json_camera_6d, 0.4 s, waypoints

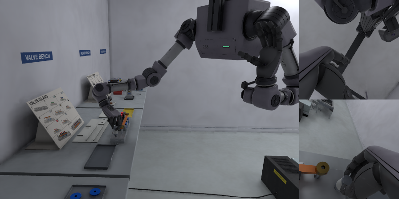R -200 163 1234, 0 97 25, 84 13 -52, 17, tips 16 31 124, 22 64 125, 5 62 125, -12 43 55, -28 40 51. L 333 -196 694, -73 -55 -41, -59 81 -3, 96, tips 15 12 123, 26 -105 124, 5 -106 125, -16 -106 122, -40 -102 103. Base. Camera 545, 1 -97 -24
{"right": {"position": [-0.200, 0.163, 1.234], "rotation": [0.537, -0.207, 0.818, 0.844, 0.135, -0.520], "gripper": 0.017, "thumb": [0.016, 0.031, 0.124], "index": [0.022, 0.064, 0.125], "middle": [0.005, 0.062, 0.125], "ring": [-0.012, 0.043, 0.055], "little": [-0.028, 0.040, 0.051]}, "left": {"position": [0.333, -0.196, 0.694], "rotation": [-0.348, -0.224, 0.910, -0.590, 0.807, -0.027], "gripper": 0.096, "thumb": [0.015, 0.012, 0.123], "index": [0.026, -0.105, 0.124], "middle": [0.005, -0.106, 0.125], "ring": [-0.016, -0.106, 0.122], "little": [-0.040, -0.102, 0.103]}, "base": [0.000, 0.000, 0.000]}

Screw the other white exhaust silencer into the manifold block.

{"right": {"position": [-0.200, 0.168, 1.235], "rotation": [0.537, -0.208, 0.818, 0.844, 0.137, -0.519], "gripper": 0.002, "thumb": [0.017, 0.049, 0.118], "index": [0.021, 0.054, 0.122], "middle": [0.005, 0.053, 0.122], "ring": [-0.012, 0.042, 0.056], "little": [-0.027, 0.040, 0.051]}, "left": {"position": [0.333, -0.196, 0.694], "rotation": [-0.348, -0.224, 0.910, -0.584, 0.811, -0.024], "gripper": 0.096, "thumb": [0.015, 0.012, 0.123], "index": [0.026, -0.105, 0.124], "middle": [0.005, -0.106, 0.125], "ring": [-0.016, -0.106, 0.122], "little": [-0.040, -0.102, 0.103]}, "base": [0.000, 0.001, 0.000]}
